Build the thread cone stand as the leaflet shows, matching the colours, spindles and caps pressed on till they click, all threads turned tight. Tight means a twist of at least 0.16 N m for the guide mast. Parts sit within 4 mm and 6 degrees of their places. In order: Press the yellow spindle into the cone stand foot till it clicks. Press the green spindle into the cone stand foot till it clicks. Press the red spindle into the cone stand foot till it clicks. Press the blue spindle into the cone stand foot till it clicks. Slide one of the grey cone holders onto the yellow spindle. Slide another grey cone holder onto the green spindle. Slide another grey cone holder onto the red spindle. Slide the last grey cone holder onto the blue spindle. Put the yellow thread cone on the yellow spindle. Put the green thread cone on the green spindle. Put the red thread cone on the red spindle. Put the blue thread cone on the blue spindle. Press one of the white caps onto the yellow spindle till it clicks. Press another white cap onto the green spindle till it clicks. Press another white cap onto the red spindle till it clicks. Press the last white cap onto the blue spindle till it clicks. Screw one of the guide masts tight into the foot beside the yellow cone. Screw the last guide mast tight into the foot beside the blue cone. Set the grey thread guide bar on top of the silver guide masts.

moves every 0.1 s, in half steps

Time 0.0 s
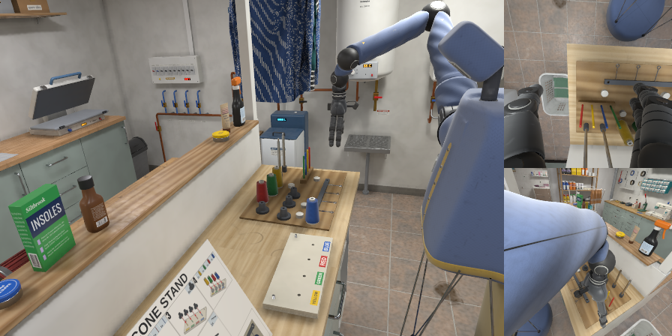C523 R591633637500600500464500407152t500408677i515590678m485590678e694513654

R501498497
R501494497
R501488497e501496504
R501478496e501486504
R501470496e501478504
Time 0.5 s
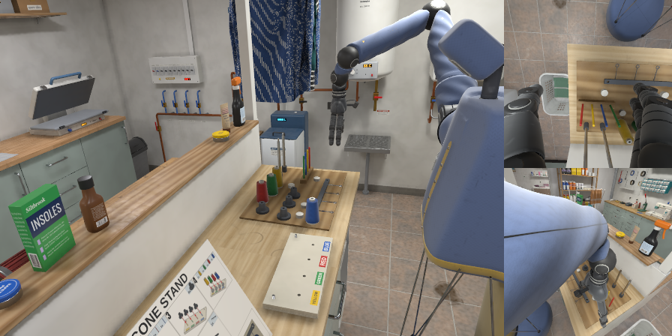C523 R591631637500600500464500407152t500408677i515590678m485590678e694511654

R501464497e502472506
R501454497e502464506
R501448497e503458503
R501442496e504456501
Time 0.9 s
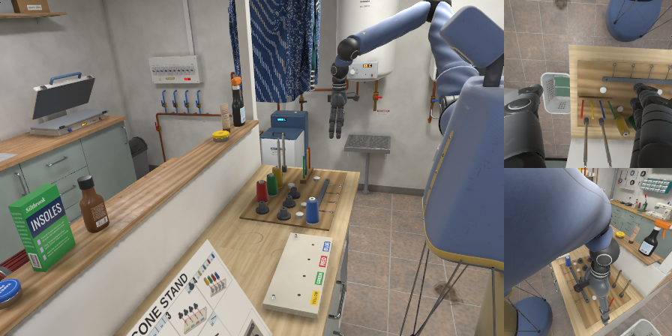C523 R591622637500600500464500407152t500408677i515590678m485590678e694502654

R501444496e504458501
R501450497e503462503
R501456497e501464504
R501458497e501464504
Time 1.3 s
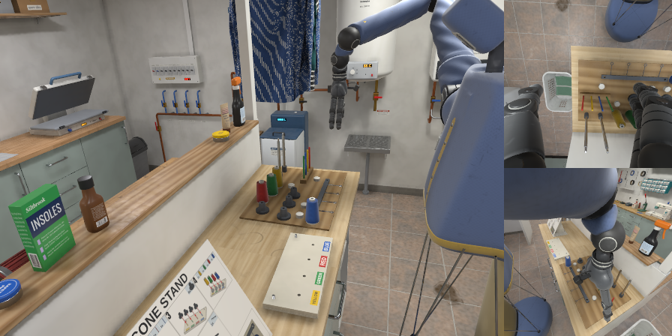C523 R591612637500600500464500407152t500408677i515590678m485590678e695493653

R501456497e501464504
R501456496e502464506
R501454496e502464506
R503456495e502464506
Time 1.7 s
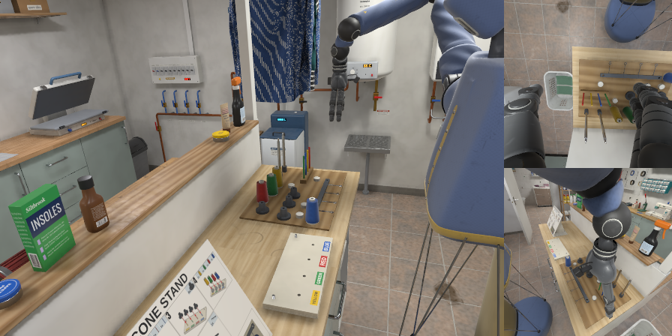C523 R591603637500600500464500407152t500408677i515590678m485590678e695484653

R501454497e503462503
R501454497e501464504
R501456497e502464506
R501456496e502462506
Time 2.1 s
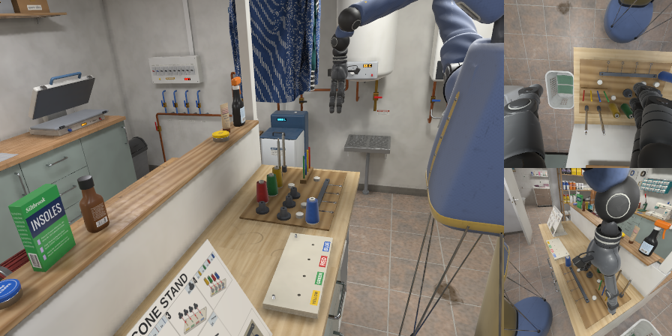C523 R591594637500600500464500407152t500408677i515590678m485590678e695475653

R501452496e501462504
R501454497e501464504
R501456497e503464503
R503458497e502466506
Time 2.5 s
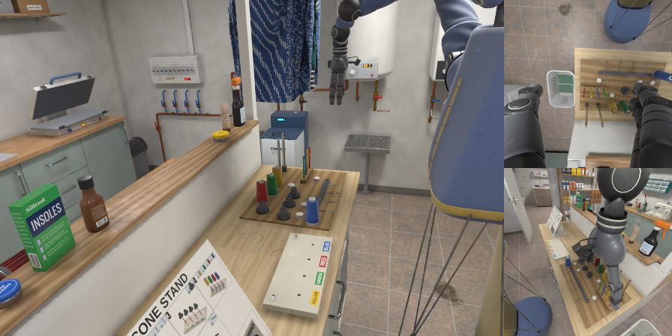C523 R591585637500600500464500407152t500408677i515590678m485590678e695466653

R503454495e502464506
R501452496e501462504
R501454496e501462504
R501454497e501462504
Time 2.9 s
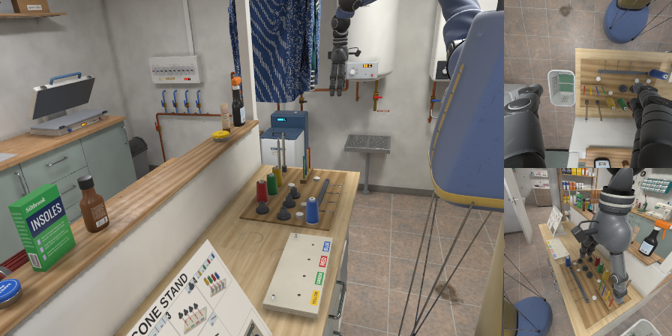C523 R591576637500600500464500407152t500408677i515590678m485590678e695457653

R501454497e502462506
R501454496e502462506
R501456496e502464506
R501460497e500466506
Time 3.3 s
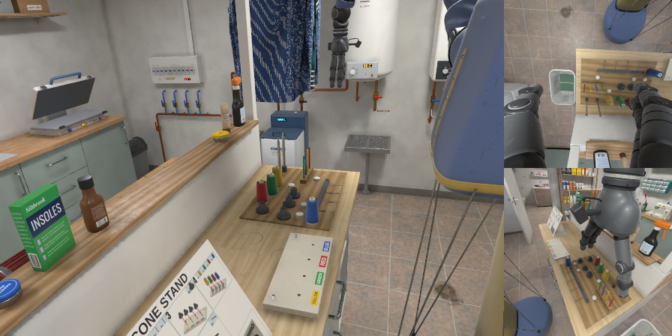C523 R591567637500600500464500407152t500408677i515590678m485590678e694448653

R503468497e499472509
R503478495e501482508
hold
hold
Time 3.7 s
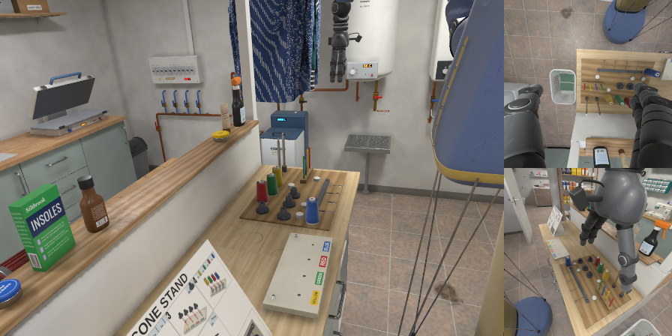C523 R591563636500600500464500407152t500408677i515590678m485590678e694442654

hold
R501494497 B499504500
B498512501
B495523501
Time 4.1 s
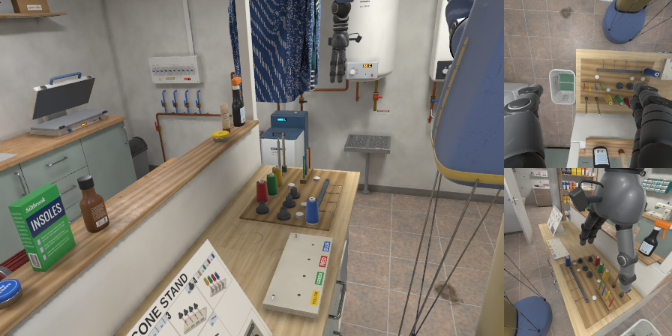C523 R591563636500600500464500407152t500408677i515590678m485590678e693442652

B493534501
B491544502
B489552503
B487559503
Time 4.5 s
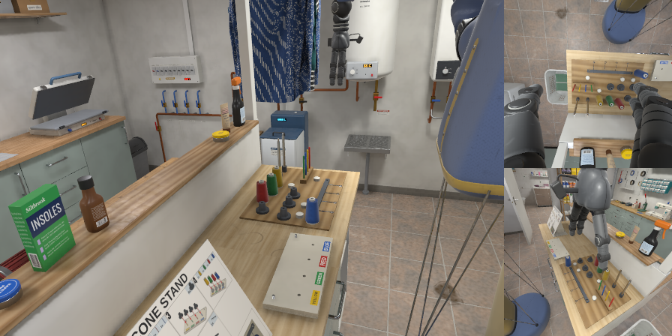C523 R586562616500600500465500406152t500408677i515590678m485590678e689442634

B487564503
B487567503
B486567503
B486566503
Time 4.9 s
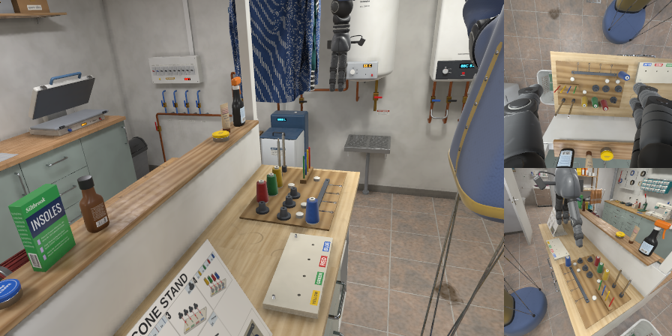C523 R580563588500600500465500406152t500408677i515590678m485590678e684442607

B487563503
B488558503
B489550503
B492541502
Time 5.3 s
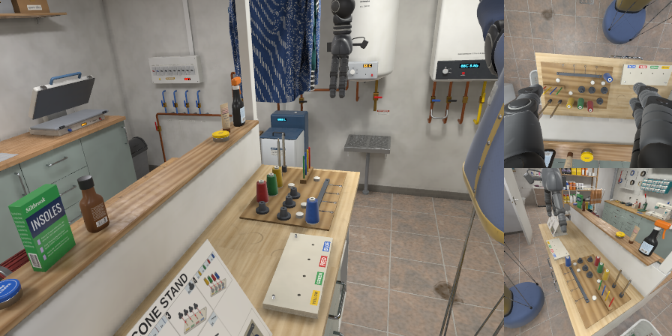C523 R575562562500600501466500406152t500408677i515590678m485590678e679443583

B494531501
B496520501
hold
hold
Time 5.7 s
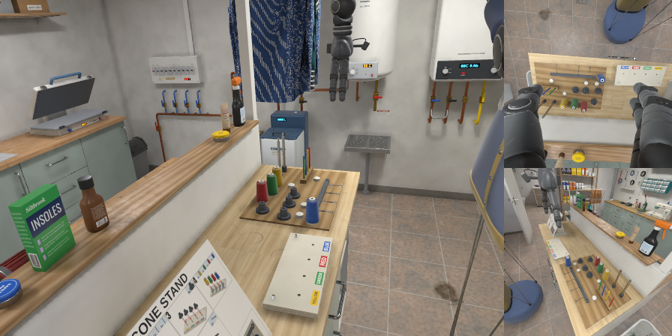C523 R573563553500600501466500406152t500408677i515590678m485590678e677443574

hold
E491500
E467502
E434504
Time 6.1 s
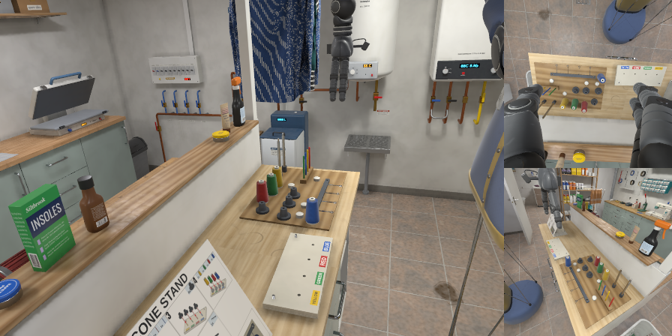C523 R574563554500600500466500406152t500408677i515590678m485590678e676442573

E404505
E388506
E393505
E419504
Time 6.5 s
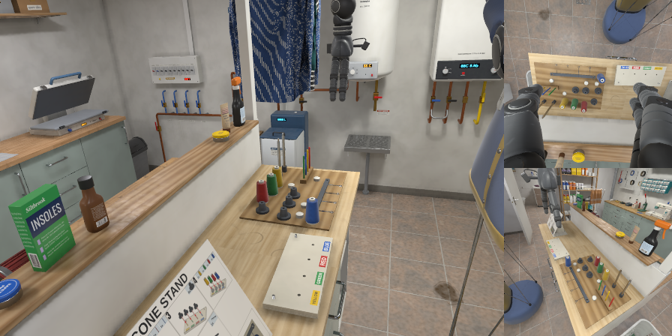C523 R574563553500600500467500406152t500408677i515590678m485590678e677443574

hold
hold
hold
hold
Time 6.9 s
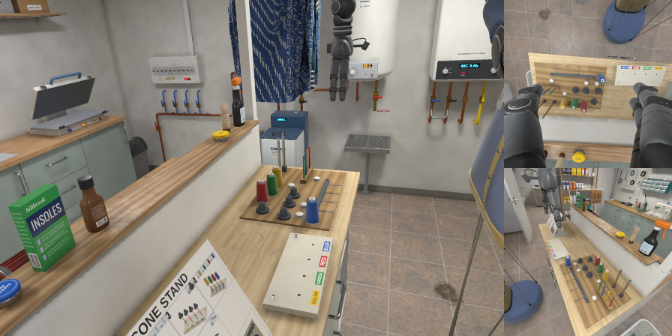C523 R574563553500600500466500406152t500408677i515590678m485590678e676442574

hold
hold
hold
R504496508t500507500i500493500m500493500
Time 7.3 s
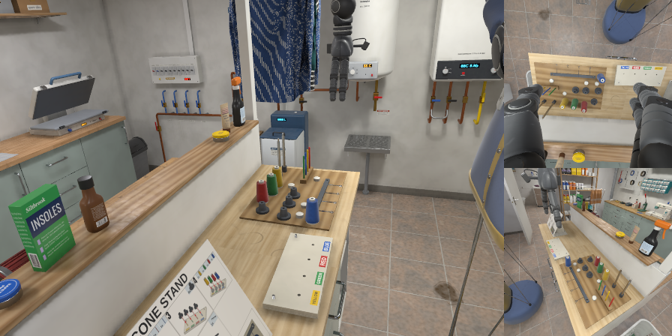C523 R574563554500600500467500406152t500408677i515590678m485590678e677443574

R509494522500500503500t500512500i500488500m500488500
R516492545500500507500t500511500i500489500m500489500
R526494568498502509500t500509499i500490499m500490499
R535498587497502510500t500507499i500489499m500489499
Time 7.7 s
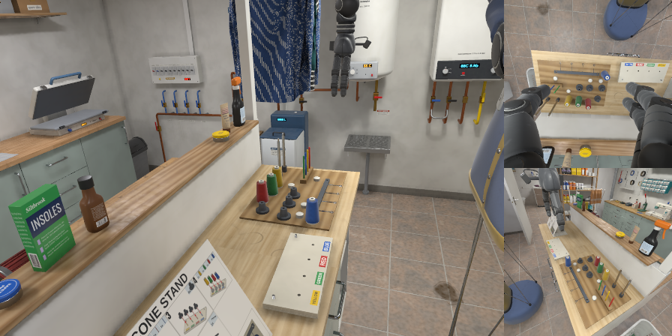C523 R577562565495600499466497406129t500423677i515574678m485574678e686449576

R540504596496500512500t500506500i500489500m500489500
R542514597496498512500t500506500i500488500m500488500e582552507
R546524595497496510500t500507500i500487500m500487500e572530494
R547534594499494512500t500508500i500488500m500488500e567520488
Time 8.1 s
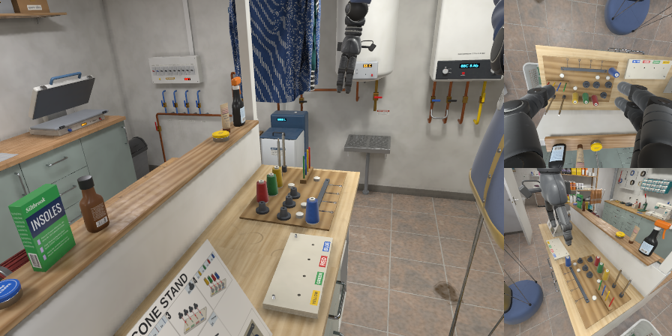C523 R586566587486599494469490406106t500431677i515559678m485559678e704460579

R548552592496490512500t500508500i500488500m500488500e564538498
R549572590495488514500t500509500i500488500m500488500e551556509
R543594583493484512500t500509500i500488500m500488500e534562518
R530608570493478512500t500510500i500488500m500488500e505544519
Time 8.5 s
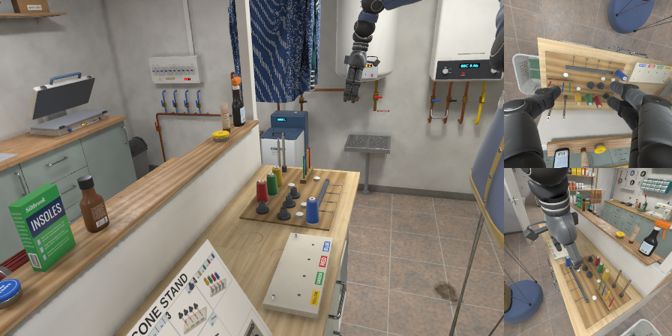C523 R594583605478596486480481404081t500442677i515545678m485545678e714470580

R512618554496472512500t500510500i500488500m500488500e481546528
R497620538498470509500t500510500i500488500m500488500
R481616521498466509500t500512500i500488500m500488500
R473606512500466507500t500512500i500494500m500494500
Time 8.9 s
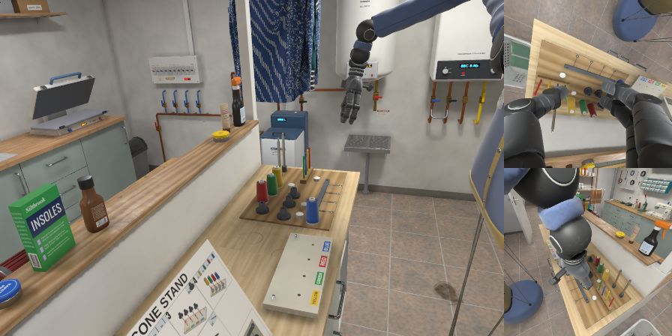C523 R593605612476594477502477403057t500453677i515532678m485532678e708482587

R476578505501474506500t500512500i500495500m500495500
R480548500503480502500t500512500i500496500m500496500
R482530497503484502500i500499500m500499500
R481528495503484502500t500505499i500495499m500495499
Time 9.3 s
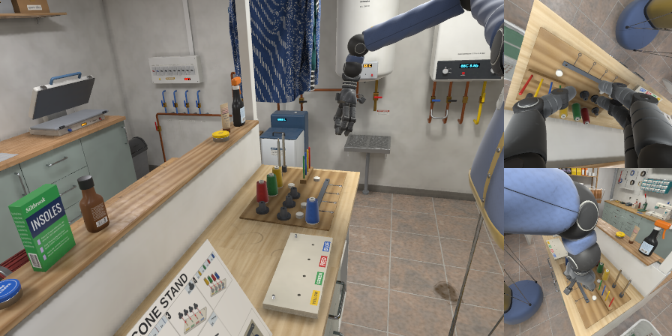C523 R588619613478594473520478405037t500468677i515527678m485527678e702494593

R480530497503484502500t500503500i500499500m500499500
R481532498503484502500t500504499i500497499m500497499
R483530499502486501500t500502500i500501500m500501500
R483522499502486501500t500503500i500498500m500498500
